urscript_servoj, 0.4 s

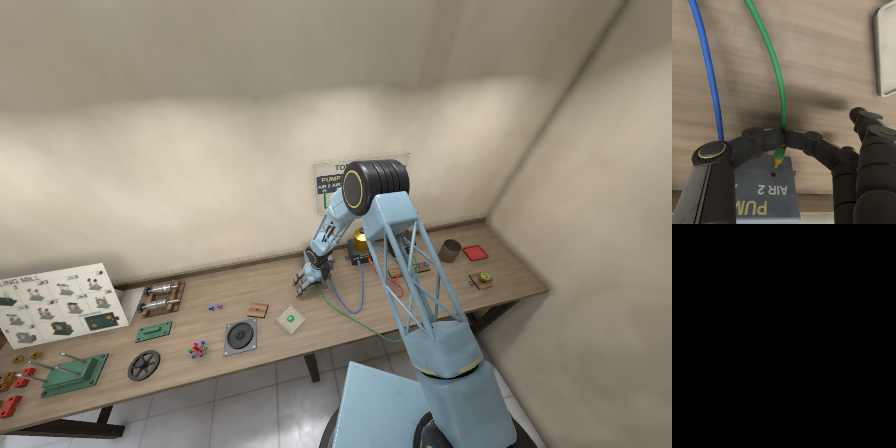R joints -33 59 12 102 -24 14 -66, 544 474 838, 4 14 -99, -61 79 9, 0, tips 0 -12 159, 30 94 177, 0 8 161, -30 95 176. Torso joints 660. Base. Head 15 45. Camera 19 225 1814, 68 19 -71, 27 -96 0
servoj([-0.5767, 1.0221, 0.2138, 1.7858, -0.4114, 0.2467, -1.1486])
rq_move(255)
set_thumb([0.000, -0.012, 0.159])
set_index([0.030, 0.094, 0.177])
set_middle([0.000, 0.008, 0.161])
set_ring([-0.030, 0.095, 0.176])
set_torso([0.660])
set_base([0.000, 0.000, 0.0000])
set_head([0.2683, 0.7844])

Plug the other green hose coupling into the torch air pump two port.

servoj([-0.5278, 1.0419, 0.2705, 1.7280, -0.4048, 0.3536, -1.1908])
set_thumb([0.000, 0.002, 0.150])
set_index([0.030, 0.095, 0.176])
set_middle([0.000, -0.012, 0.147])
set_base([0.000, 0.000, -0.0001])
